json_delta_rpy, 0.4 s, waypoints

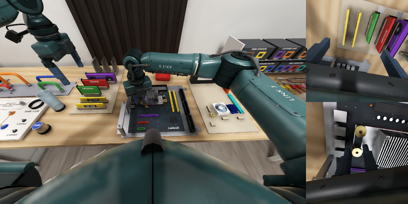R 435 64 46, 0 0 -100, 40 -92 0, 24. L 460 318 192, 0 0 -100, 100 3 0, 110. Base. Head 0 50. Camera 106 0 427, 64 0 -77, 0 -100 0

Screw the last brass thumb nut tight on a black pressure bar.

{"right": {"position": {"x": -1.8, "y": -9.6, "z": 56.3}, "rotation": {"roll": 0.1, "pitch": 0.0, "yaw": 3.1}}, "left": {"position": {"x": -0.2, "y": -0.2, "z": -0.2}}, "base": {"forward": 0.1, "left": 0.0, "turn_left": 0.0}}
